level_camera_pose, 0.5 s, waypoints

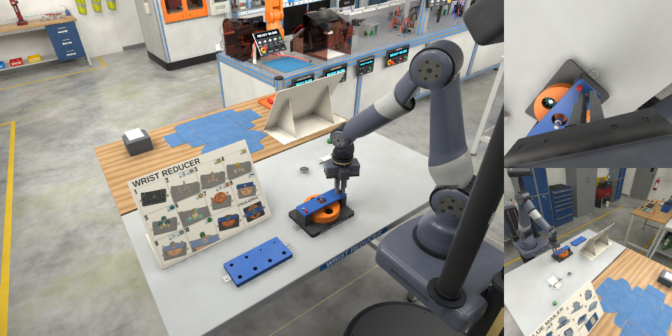R 256 751 933, 1 100 0, 100 -1 1, 9. Base. Camera 834, -4 56 83, 100 8 0
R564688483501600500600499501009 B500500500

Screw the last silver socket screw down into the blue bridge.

R563688484501600500597499474024
